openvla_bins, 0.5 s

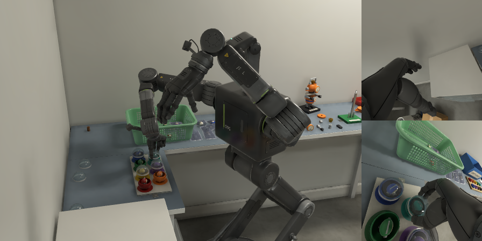R -127 156 1778, -1 90 43, 22 -41 88, 49, tips 16 14 124, 24 78 125, 6 78 125, -10 43 56, -22 42 51. L -8 -21 1081, 0 91 42, 84 -23 49, 96, tips 15 12 123, 21 -106 124, 4 -106 125, -13 -107 122, -28 -104 102. Base. Camera 952, 0 -91 -42

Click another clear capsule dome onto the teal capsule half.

128 135 131 128 128 128 90 128 128 128 128 128 128 128 128 128 128 128 128 128 128 128 128 128 128 128 128 128 255 128 128 128 128 128 128 128 128 128 128 128 128 128 128 128 128 128 128
